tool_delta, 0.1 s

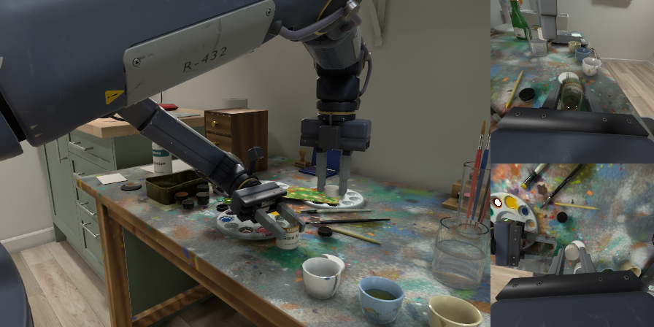R 156 195 592, 0 100 0, 88 0 -48, 28. L 82 284 605, 58 31 -75, -79 0 -61, 43. Camera 327, 0 25 97, 100 1 0

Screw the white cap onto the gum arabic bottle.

R487458498500500488472 L500500500500500500490
